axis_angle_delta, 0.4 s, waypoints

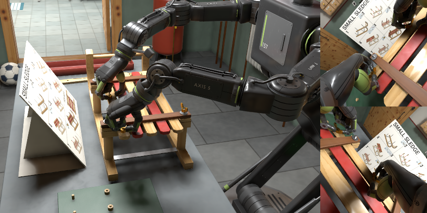R 655 -19 141, 0 -2 -100, 92 39 -1, 13, tips 18 28 106, 18 67 108, 6 44 73, -10 40 64, -22 40 56. L 654 187 141, -1 0 -100, -94 34 0, 4, tips 17 -33 107, 19 -58 108, 7 -45 62, -10 -43 56, -22 -42 51. Base. Camera 796 1018 703, -25 -83 -49, -96 27 4

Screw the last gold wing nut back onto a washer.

right position: 0.0 0.0 0.0; gripper: 0.8; thumb: 0.0 0.4 0.0; index: 0.0 -0.5 0.0; middle: 0.0 0.0 0.0; ring: 0.0 0.0 0.1; little: 0.1 -0.1 0.3
left position: 0.0 0.0 0.0; rotation: 0.93 0.35 0.10 0.1; gripper: 0.0; thumb: 0.1 -0.6 -0.3; index: 0.0 0.8 -0.4; middle: 0.0 0.0 0.0; ring: 0.0 0.1 0.0; little: 0.1 0.1 0.1
base: 0.0 0.0 0.0
